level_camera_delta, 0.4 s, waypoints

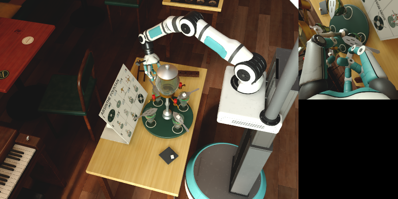R -30 1376 1287, 19 84 -50, 32 43 84, 38, tips 0 -49 147, 14 -5 147, -10 -15 113, -9 12 145, -46 -15 147. Base. Camera 1609, -4 78 62, 100 5 0

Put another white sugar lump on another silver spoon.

R511560463501483500485i494504497m500500500r505496497l500500500 B500500500
